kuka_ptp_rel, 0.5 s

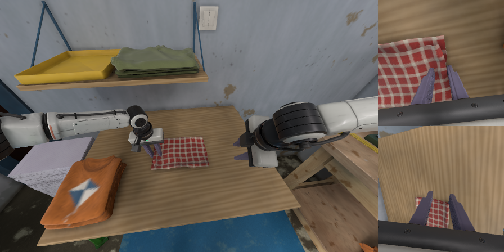R joints 123 55 -125 139 -110 68 6, 408 -214 996, 43 0 -90, -89 17 -42, 39. L joints 87 27 -107 85 86 -65 -120, 526 118 855, 10 -7 -99, -1 100 -7, 30. Torso joints 403. Base. Head -6 43. Camera 151 -8 1378, 73 -7 -68, -10 -100 0

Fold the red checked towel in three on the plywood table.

R: PTP_REL {A1 0.01, A2 -0.08, A3 0.03, A4 0.03, A5 0.02, A6 0.04, A7 0.09}
L: PTP_REL {A1 -0.01, A2 -0.52, A3 -0.05, A4 0.19, A5 -0.56, A6 0.02, A7 1.10}
L: GRIP(9.3)
